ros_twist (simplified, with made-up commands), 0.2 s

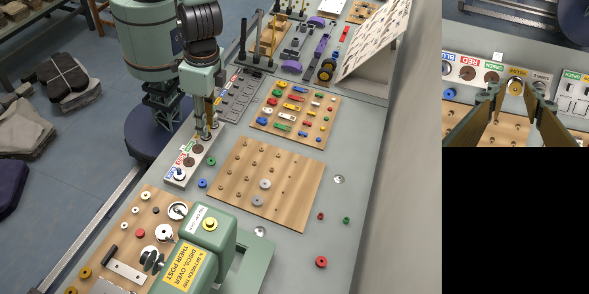R 474 -439 861, 0 0 -100, -8 100 0, 37. Base. Camera 817 -1062 1590, -27 59 -76, 91 42 0

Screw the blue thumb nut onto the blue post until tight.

twist: {linear: {x: 0.003, y: -0.011, z: 0.075}, angular: {x: 0.00, y: 0.00, z: 0.29}}
gripper: {position: 0.037}
cmd_vel: {linear: {x: 0.000, y: 0.000}, angular: {z: 0.00}}
